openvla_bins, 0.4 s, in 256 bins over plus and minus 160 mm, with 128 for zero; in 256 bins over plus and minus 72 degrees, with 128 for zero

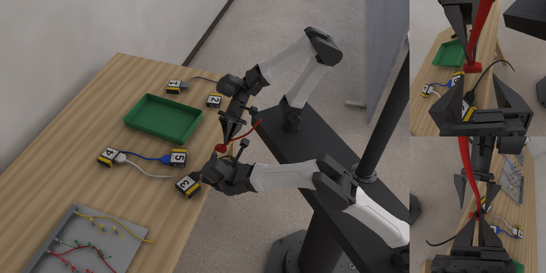R 77 16 1243, -39 92 6, -88 -35 -31, 7. L 64 65 1253, -16 -24 96, 91 34 24, 64. Camera 1096, -4 -68 -73

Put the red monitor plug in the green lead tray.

114 85 171 155 111 132 0 130 129 105 128 127 128 219
